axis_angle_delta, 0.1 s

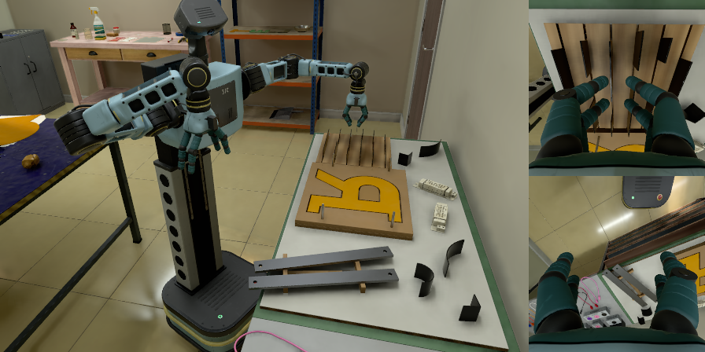R 337 -269 325, 0 0 -100, 0 100 0, 112, tips 19 -66 131, 19 66 131, -19 66 131, -19 -66 131. L 343 590 132, 0 0 -100, 91 41 0, 22, tips 19 19 131, 19 -19 131, -19 -19 131, -19 19 131. Base. Camera 1042 -878 794, -55 67 -50, 78 62 -3

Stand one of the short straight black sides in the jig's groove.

right position: 0.0 0.0 0.0; ring: 0.0 0.0 0.0
left position: 0.8 3.5 -1.7; rotation: 0.98 0.00 0.21 0.2; thumb: 0.0 0.0 0.0; index: 0.0 0.0 0.0; middle: 0.0 0.0 0.0; ring: 0.0 0.0 0.0
base: 0.0 0.0 0.0
